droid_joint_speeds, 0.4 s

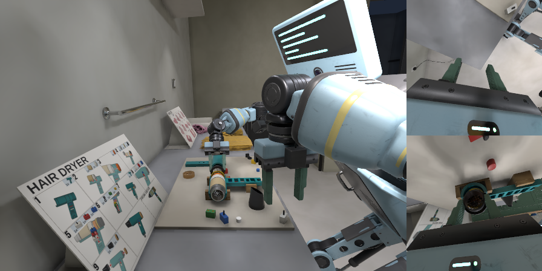R joints 131 35 -103 86 -46 56 -62, 568 -65 76, -10 68 -73, -99 -13 1, 46. L joints 156 75 -93 127 -66 106 -14, 368 339 195, 0 0 -100, -94 -35 1, 58. Torso joints 290. Base. Camera 441 748 424, 21 -95 -23, -98 -21 -5

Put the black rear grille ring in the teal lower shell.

[-0.01, 0.00, 0.00, 0.00, 0.00, 0.00, -0.01, 0.63, 0.00, 0.00, 0.00, 0.00, 0.00, 0.00, 0.00, 0.48, 0.000, 0.000, 0.000, 0.000]
